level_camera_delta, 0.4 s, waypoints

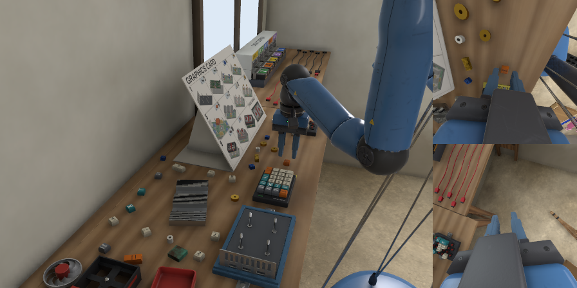R 599 372 1317, -10 82 56, 98 0 18, 28. L 209 521 939, 0 100 0, 94 0 -33, 28. Base. Camera 564, 0 47 88, 100 0 0

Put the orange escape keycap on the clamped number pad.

R500500500 L501526499500500500500 B500500500
